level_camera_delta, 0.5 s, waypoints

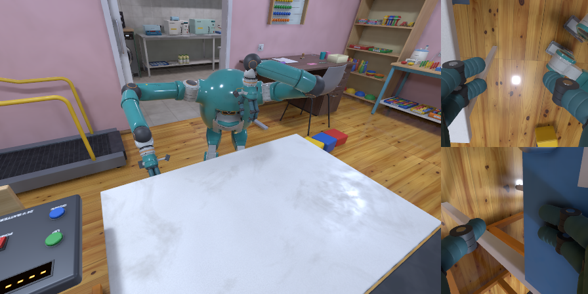R -235 622 614, 32 75 -58, 36 -66 -66, 51, tips 0 -37 146, 12 31 146, -12 31 146. L 135 415 898, 0 100 -1, -48 1 88, 55, tips 0 37 146, 12 -36 147, -12 -36 147. Base. Camera 1279, 2 55 83, 100 -3 0

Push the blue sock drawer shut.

R495490515502500501552t500484500i500545495m500545495 L502501497501500500527t500517500i500483500m500483500 B500500501
